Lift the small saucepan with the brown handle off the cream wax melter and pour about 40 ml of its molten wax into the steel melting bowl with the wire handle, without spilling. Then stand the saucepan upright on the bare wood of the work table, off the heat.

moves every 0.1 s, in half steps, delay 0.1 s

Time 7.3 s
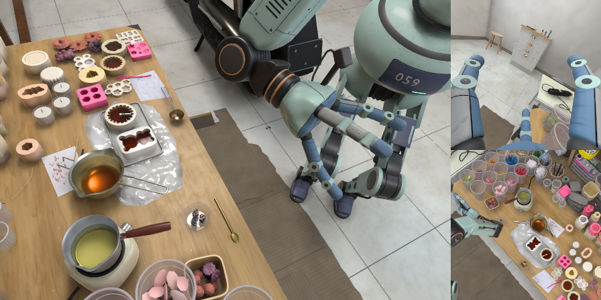C555 R561587310572507431431511429142t500418647i571541647m429541647e565513371

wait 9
Rt500501500i499500500m501500500
R496500499506502501500t500512500i490494500m510494500
R492500500513504504500
R485498499523506506500t500511499i491495499m509495499
R477500494534510508500t500507499i491495499m509495499
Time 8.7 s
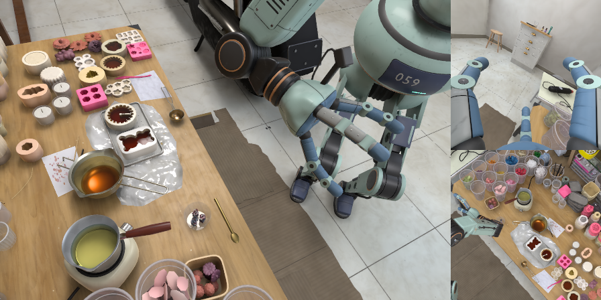C555 R560587310571511430430513430129t500428647i563536647m437536647e565511371

R468500494545516512500t500506500i490495500m510495500
R464502493552520515500t500505500i490494500m510494500
R464504493552524515500t500506500i489494500m511494500
R462508491550530515500t500507500i490494500m510494500
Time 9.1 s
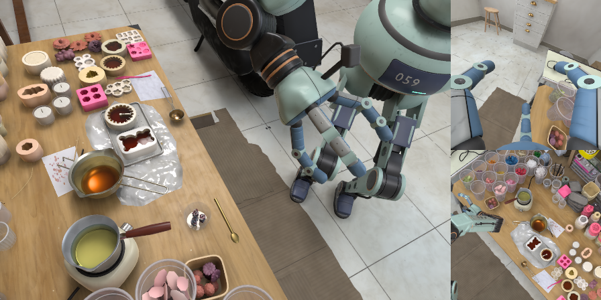C555 R554588309561539431421528445107t500436647i552530647m448530647e570500373

R462510491546532516500t500508500i490494500m510494500
R462510493544534516500t500508500i490494496m510494496
R462512493538538515500t500508500i490494493m510494493
R464514493533538514500t500509500i489494488m511494488
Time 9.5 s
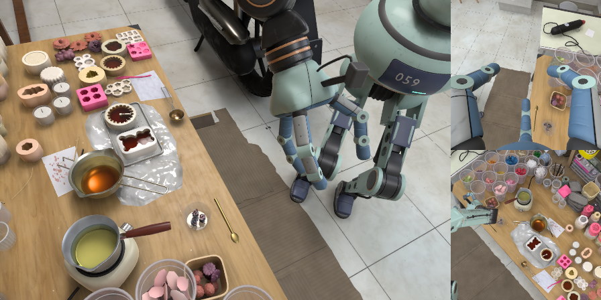C555 R544591308540568438408533477082t500445647i540523646m460523646e578490372

R464516493529538515500t500510499i489494489m511494489
R466518490525540516500t500512493i496498494m504498494
R466520492521542516500t500512490i497498497m503498497
R466520492519540517500t500512488i498499499m502499499
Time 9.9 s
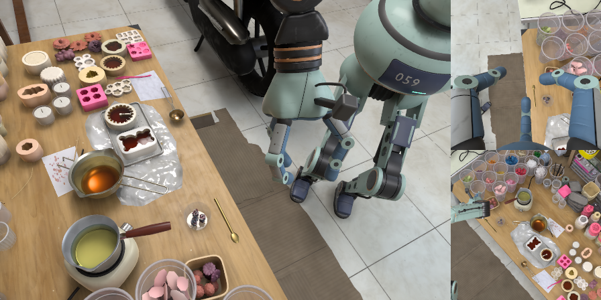C555 R536596306514584447404524512054t500457645i527516634m473516634e584486370

R466522492516540517500t500510494i498499499m502499499
R466524492510540519500t500507499i490494495m510494495
R468524494506540519500t500498501i499499500m501499500
R468524494503540518500t500499498
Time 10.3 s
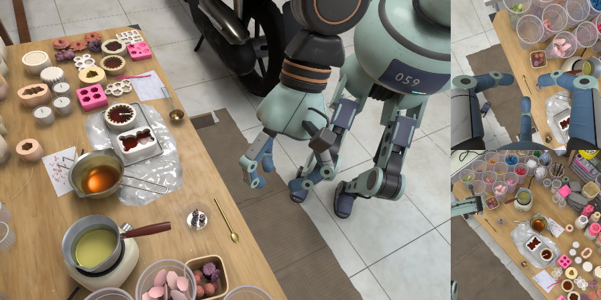C555 R527601305488589457410509543041t500471635i524514632m476514632e588486367

R468528494499540518500t500500497i504502502
R470530493496536519500t500504497i495497497m506497497
R470528493492536520500t500501499i501501500m499501500
R468530494492536522500
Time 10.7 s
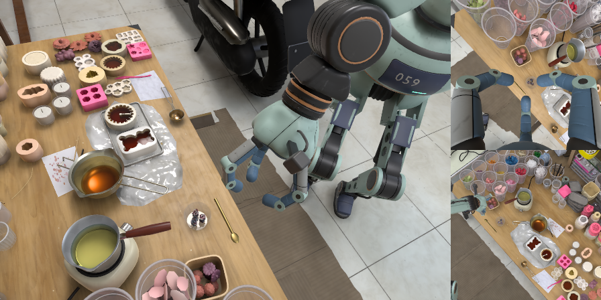C555 R519606304465586463426498567040t500471633i523514632m477513632e589489362

R468530494490536522500
R470532493486534523500i502501501
R472532493482532524500
R472532491479530526500
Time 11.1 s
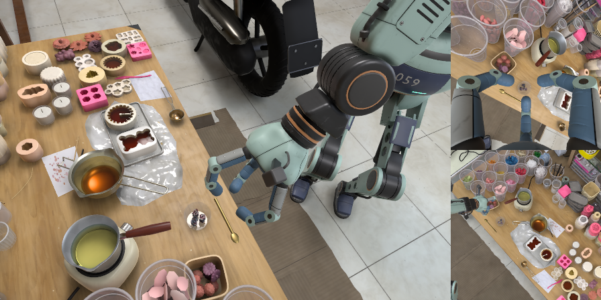C555 R512612303442576469447494585042t500471632i525515632m475515632e588496356

R470534491473528528500
R472536493468526526500
R473536495462522528500
R475536495455520529500
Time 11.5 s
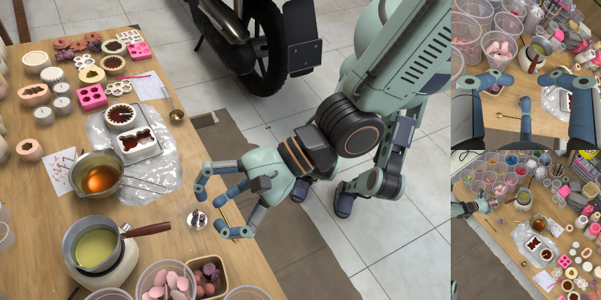C555 R505619301423557471467504594042t500471632i525515632m475515632e586509349

R477536494450514528500
R478534494450510528500
R483528497454506523500
R487522498459502520500
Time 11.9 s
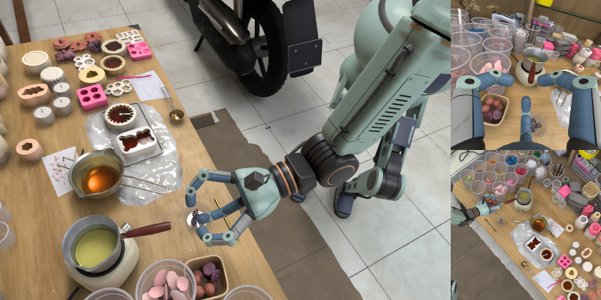C555 R499626299410528466475532591042t500471632i525515632m475515632e582529345

R492514500472500513500
R496510499483498509500
hold
R498502500498500500500
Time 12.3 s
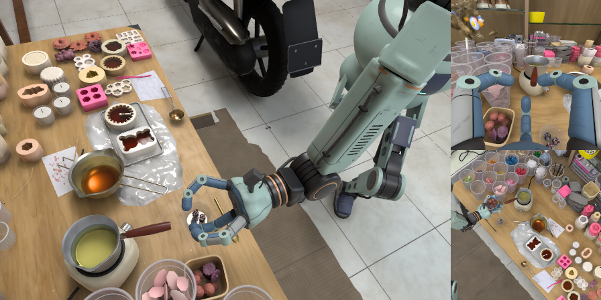C555 R497629299408510462471549582042t500471632i525515632m475515632e580542345

hold
R500500500500500500500
R500500500t500501500
R494504503t500505499i495497498m505497498
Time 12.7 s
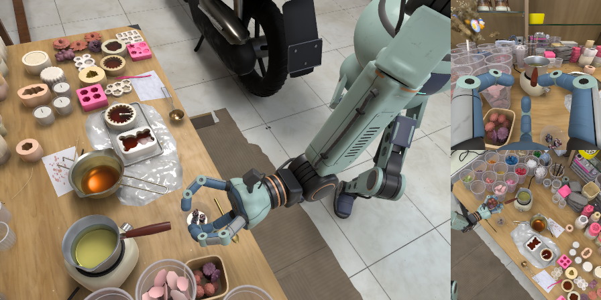C555 R497629299408509461471550582042t500471632i525515632m475515632e580543345

R487508507t500503500i498498500m502498500
R475514509t500505498i493496497m506496497
R465516509t500499501i500500501m499500501
R458516504500498500500t500503499i495497498m505497498
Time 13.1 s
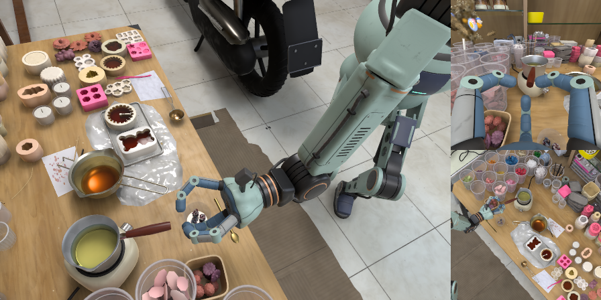C555 R493631300408509461471550582032t500475631i520512631m479512631e578545346

R455512498t500499501i502501502m498501502
R454510493
R453508489
R455506486
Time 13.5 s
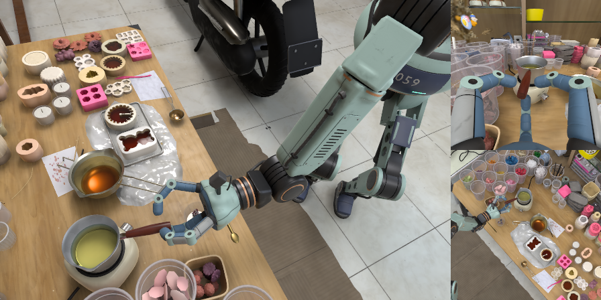C555 R484633299408509461470550581033t500475632i521512632m479512632e574552350

R457506488t500501500i499500500m501500500
R463506489t500503499i496498498m504498498
R471504489t500501500i499500500m501500500
R482502493
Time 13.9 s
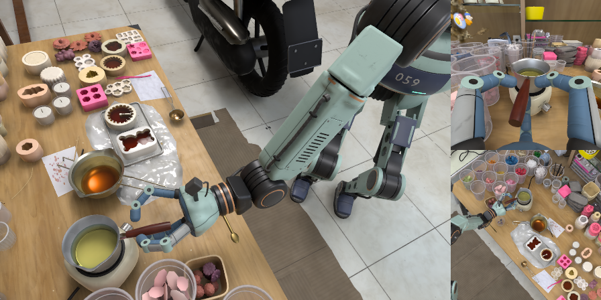C555 R474635296408509461470550581031t500476632i520512632m480512632e572559353

R489502496m499500501
hold
hold
hold
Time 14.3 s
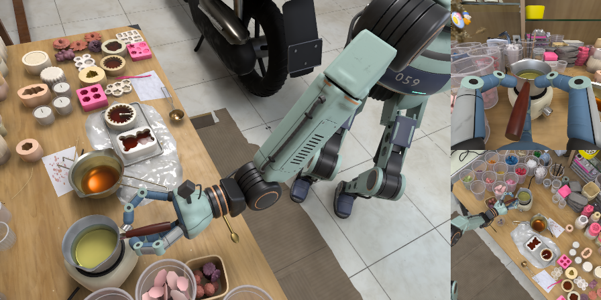C555 R472635295409509461470550581032t500476632i520512633m479512632e572562354

Rt500505500i496497500m504498500
hold
Rt500505500i496497500m504498500
Rt500503500i496497500m504498500
Rt500503500i496498500m504498500
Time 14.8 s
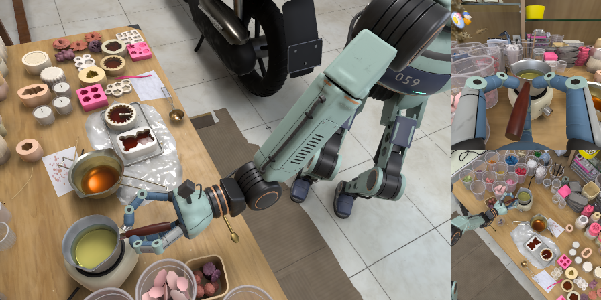C555 R472635295409509461470550581024t500480632i517510633m482510632e572562354

Rt500503500i495498500m504498500
Rt500504500i495498500m504498500
Rt500504500i496497500m504497500
Rt500504500i500499500m500500499
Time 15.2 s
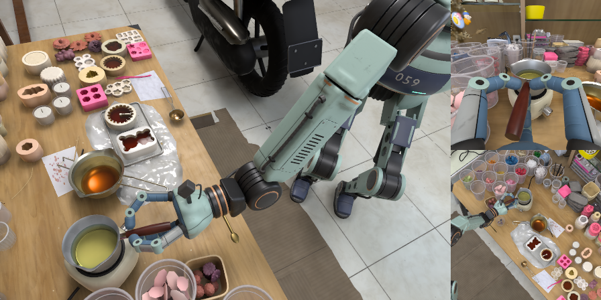C555 R472635295409509461470550581015t500484632i512507633m486508633e572562354

Rt500502498i495497496m505497496
Rt500508493i487493489m514493489
Rt500513489i480489481m521488482
R500498500t500514489i479488481m521488481
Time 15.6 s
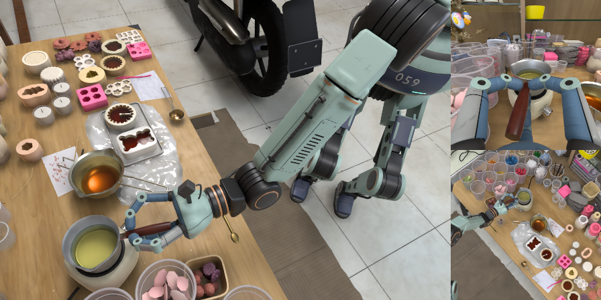C555 R472635295409509461470550581012t500486632i511506632m487507632e572562354

R500494500m521488482
R500490500500500502500t500513491i479489481
R500484500499500504500
R500478500499500504500
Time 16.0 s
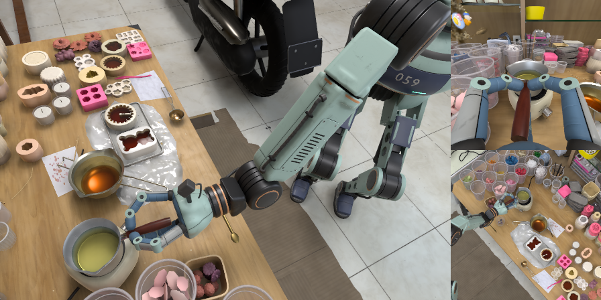C555 R472634295409509461470550581010t500487631i511506632m487507632e572561354

R500474500499500504500
R500474500499500504500
R500478500499500504500
R498482500499500504500
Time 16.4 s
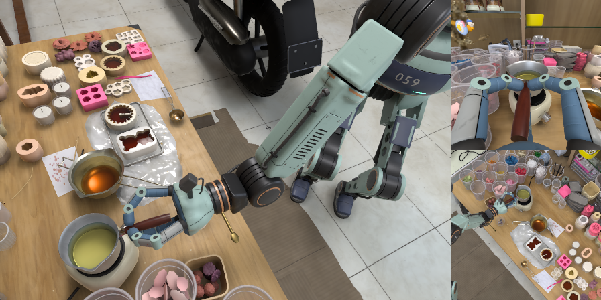C555 R472629295408506461469549581010t500487631i511506632m487507632e572557353

R498486500
R500494500
R500498500500500502500
hold
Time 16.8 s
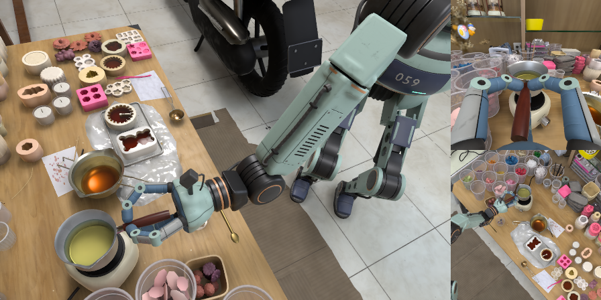C555 R471626295408505460468549581010t500487631i511506632m487507632e572555353

hold
R499500504
R498500511
R496498519
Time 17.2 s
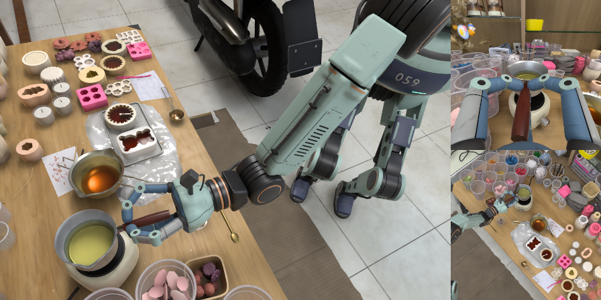C555 R471627296408504460467549581010t500487631i511506632m487507632e571556353

R491498530
R487498541502500500500
R485498550i479490480m521489482
R483498558504500501500
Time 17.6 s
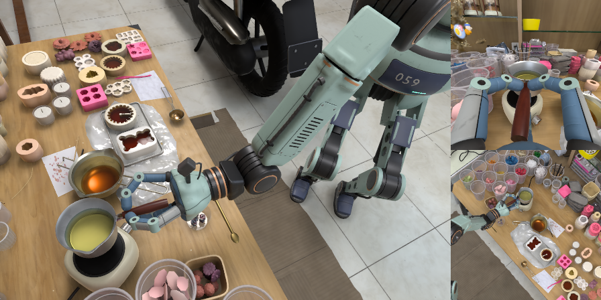C555 R470626302408505460467548581010t500487631i511506632m487507632e569553355

R483500560506500501500
R481498563509500502500
R479496563509500502500
R481498563509500502500
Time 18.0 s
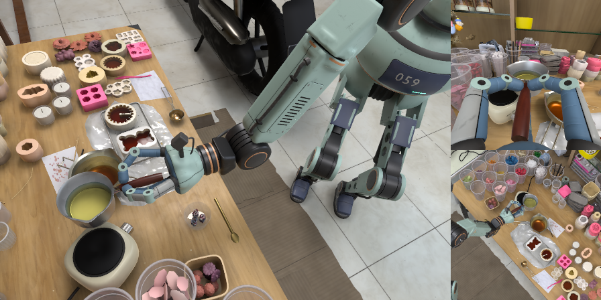C555 R466626315408506461467544583010t500487631i510506632m487507632e564549361

R482500565511502504500
R481502563513502504500
R481504563511500504500
R481506563511500504500
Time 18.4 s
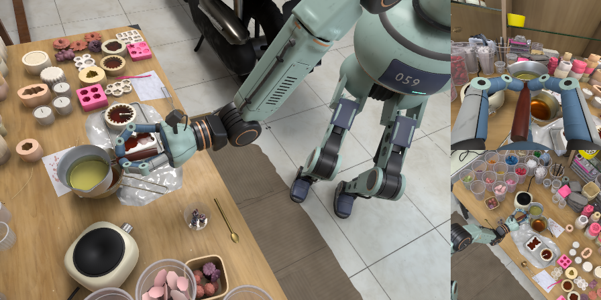C555 R461626329408508462467537587010t500487631i510506632m487507632e560546368

R479508563511500504500
R481510563509500504500
R483512560509500504500
R484514554511500504500
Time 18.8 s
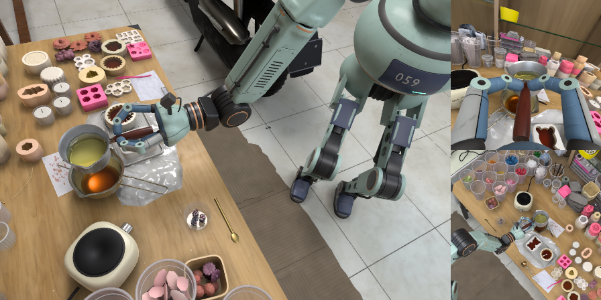C555 R457628343408508462466529589010t500487631i510506632m487507632e555547376

R486512545513500504500
R490512534513500506500
R494510522511500506500
R498508511511500504500t500512492i478490480m522490482
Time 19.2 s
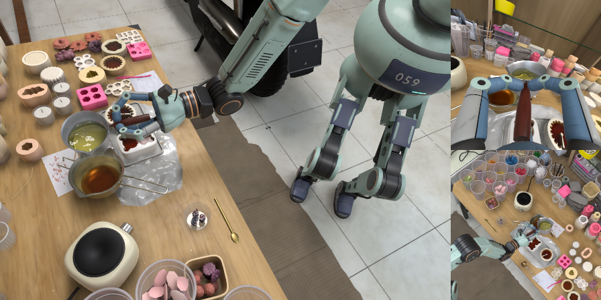C555 R454631354408509463465519592010t500487631i510506632m487507632e553549382

R499504504509500502500
R500504502
R500502500502500502500
hold
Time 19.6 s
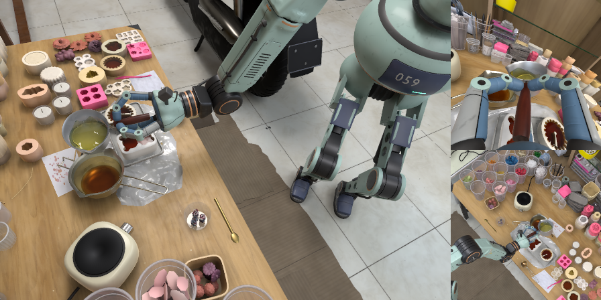C555 R454633355407509463464513593010t500487631i510506632m487507632e552550383

hold
hold
hold
hold
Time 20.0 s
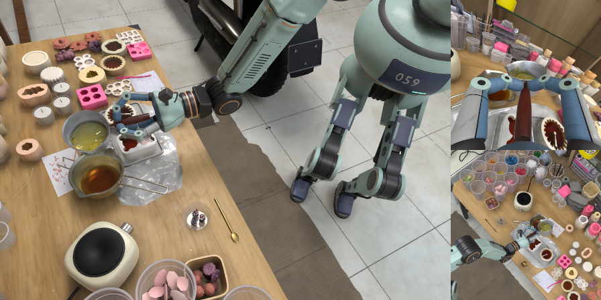C555 R454633355407509463464512593010t500487631i510506632m487507632e553550383

hold
hold
hold
hold
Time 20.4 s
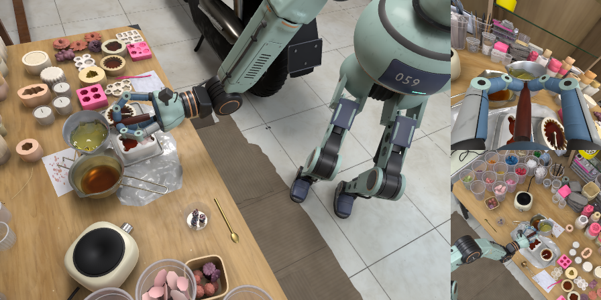C555 R454633355407509463464512593010t500487631i510506632m487507632e553550383

hold
Ri479489479m523491481
hold
hold
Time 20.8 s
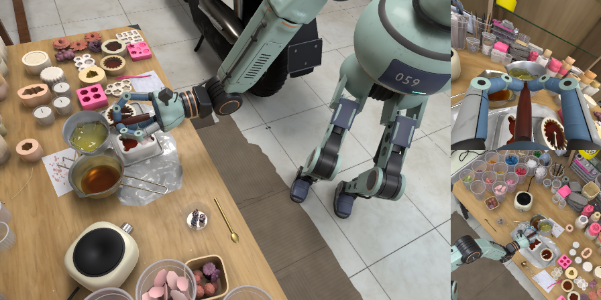C555 R454633355407509463464512593010t500487631i510506632m487507632e553550383

hold
hold
hold
hold
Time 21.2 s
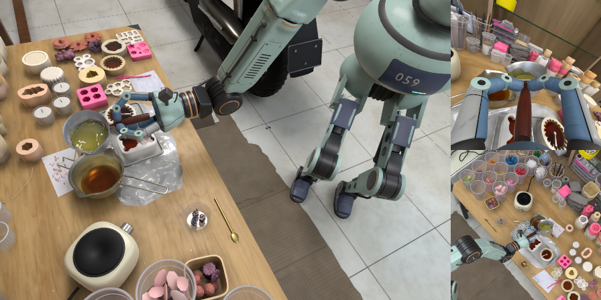C555 R454633355407509463464512593010t500487631i510506632m487507632e553550383

hold
hold
hold
hold
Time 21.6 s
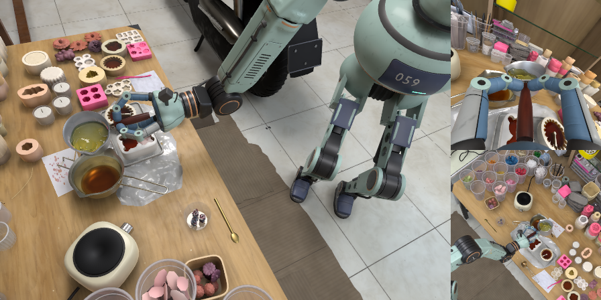C555 R454633355407509463464512593010t500487631i510506632m487507632e553550383

hold
hold
hold
hold
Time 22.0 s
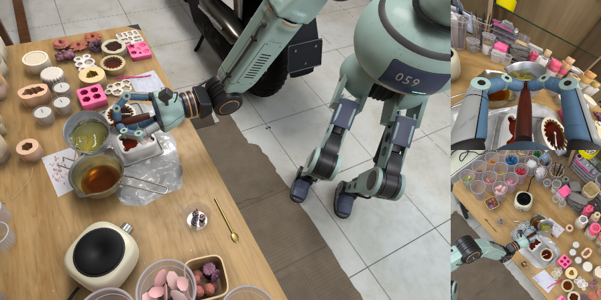C555 R454633355407509463464512593010t500487631i510506632m487507632e553550383

hold
hold
hold
hold
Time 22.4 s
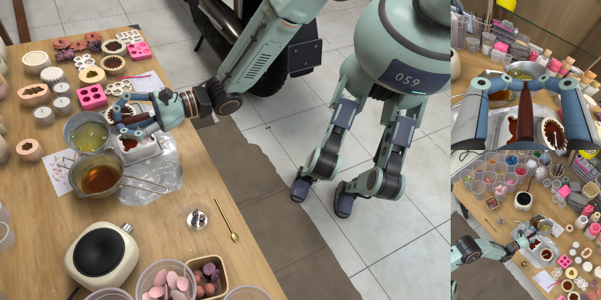C555 R454633355407509463464512593010t500487631i510506632m487507632e553550383

hold
hold
Rt500512493i478490478
hold
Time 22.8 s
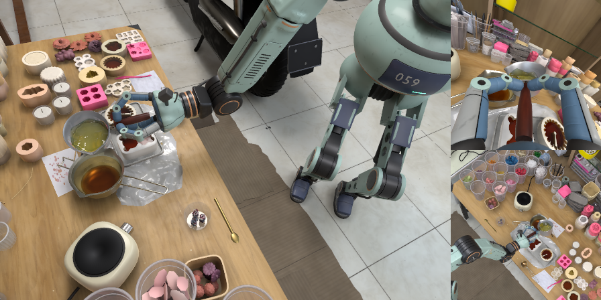C555 R454633355407509463464512593010t500487631i510506632m487507631e553550383

hold
hold
hold
hold
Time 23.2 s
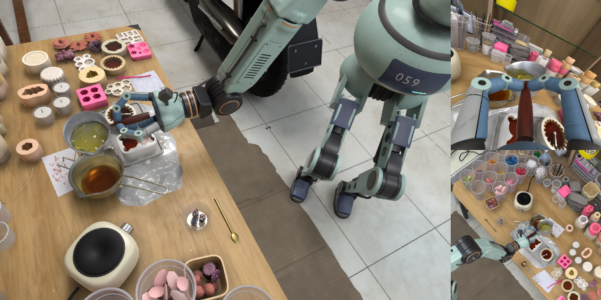C555 R454633355407509463464512593010t500487631i510506632m487507632e553550383

hold
hold
hold
hold
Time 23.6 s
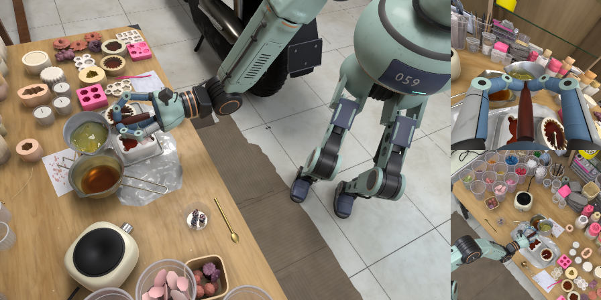C555 R454633355407509463464512593010t500487631i510506632m487507632e553550383

hold
hold
hold
hold
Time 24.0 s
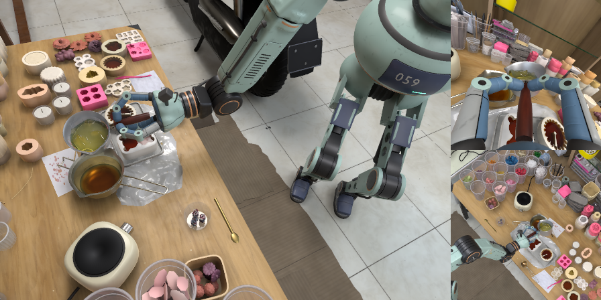C555 R454633355407509463464512593010t500487631i510506632m487507632e553550383

hold
hold
hold
hold
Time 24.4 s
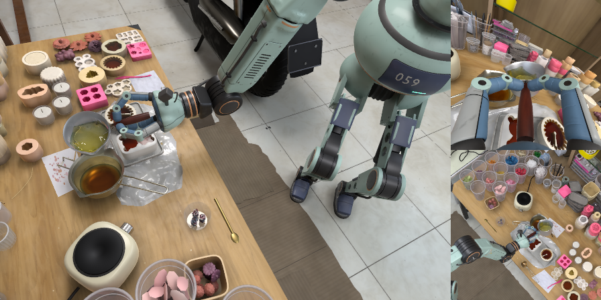C555 R454633355407509463464512593010t500487631i510506632m487507632e553550383

hold
hold
Rm523491482
hold
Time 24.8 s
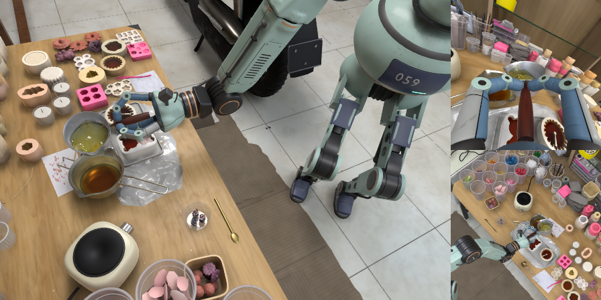C555 R454633355407509463464512593010t500487631i510506632m487507632e553550383

hold
hold
hold
hold
